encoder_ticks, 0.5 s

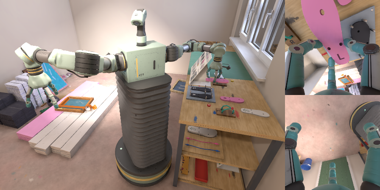R joints 111 21 72 112 32 111 -83, 164 -587 278, 0 0 -100, 0 100 0, 142, tips 0 -82 147, 71 41 147, -71 41 147. L joints 100 125 -93 122 -133 120 -79, 135 579 131, 0 1 -100, 81 -59 -1, 53, tips 0 36 147, 27 -18 145, -29 -20 146. Torso joints 323. Base. Camera 988 -424 709, -79 34 -52, 41 91 -3
3316,2290,2867,3317,2408,3316,1109,142,0,-82,147,71,41,147,-71,41,147,3181,3469,991,3440,531,3409,1145,53,0,36,147,27,-18,145,-29,-20,146,323,0,0,2048

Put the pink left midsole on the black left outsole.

3315,2290,2868,3317,2408,3317,1109,142,0,-82,147,71,41,147,-71,41,147,3185,3506,924,3516,535,3341,1084,39,0,28,145,23,-13,144,-24,-14,144,323,0,0,2048
